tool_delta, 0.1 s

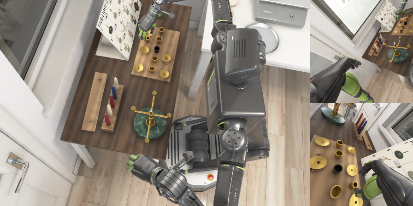R 26 1367 1028, 0 100 0, -69 -1 -72, 44, tips 15 17 124, 24 76 126, 7 77 125, -10 40 66, -22 39 60. L 23 1048 211, 0 100 0, 76 0 -65, 96, tips 15 12 123, 21 -106 124, 4 -106 125, -13 -107 122, -28 -104 102. Base. Camera 1448, 4 91 41, 100 -5 0

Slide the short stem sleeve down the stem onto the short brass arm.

R495493513500499501500t500499500i500500500m500500500l500500500 L500500500500500500500 B500500500
